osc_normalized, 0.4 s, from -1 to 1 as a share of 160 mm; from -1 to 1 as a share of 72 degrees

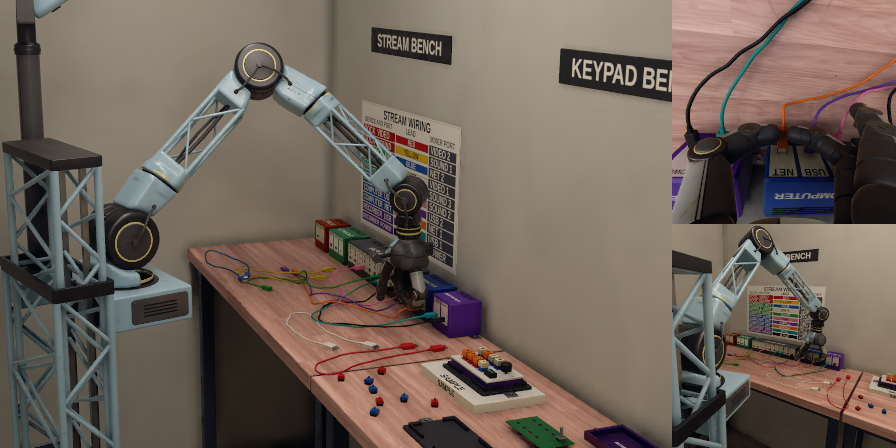R 687 -266 46, 6 5 -100, 22 97 6, 7, tips 0 -17 159, 30 94 177, 0 13 162, -30 96 176. Base. Camera -899 -2158 818, 57 79 -23, 81 -58 1

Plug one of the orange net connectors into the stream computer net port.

[0.008, -0.004, 0.000, 0.000, 0.000, 0.000, 1.00, 0.000, -0.041, 0.033, 0.000, 0.023, -0.013, 0.000, 0.059, 0.052, 0.000, 0.023, -0.011, 0.000, 0.000, 0.000]
